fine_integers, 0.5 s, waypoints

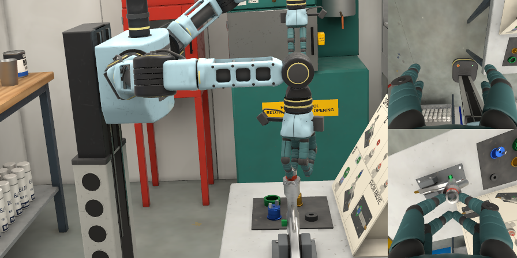R 512 -476 205, 0 0 -100, 24 97 0, 19, tips 18 -18 130, 19 17 131, -19 6 127, -19 -6 127. L 496 223 344, 0 0 -100, 0 -100 0, 112, tips 19 66 131, 19 -66 131, -19 -66 131, -19 66 131. Base. Camera 552 -1808 693, -19 94 -28, 98 17 -7
51234,-47567,20472,-3753,-31152,-53,1908,1784,-1781,13046,1857,1748,13125,-1857,632,12712,-1857,-592,12729,49610,22275,34391,-31416,-1,27,11170,1857,6610,13104,1857,-6608,13104,-1857,-6608,13104,-1857,6614,13101,0,0,0

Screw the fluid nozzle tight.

49815,-48972,20458,-18806,-25147,-82,398,1830,-638,12652,1857,-241,12312,-1857,18,12412,-1857,108,12429,49586,22274,34388,-31422,-2,13,11170,1857,6610,13104,1857,-6608,13104,-1857,-6608,13104,-1857,6614,13101,-5,-1,-3
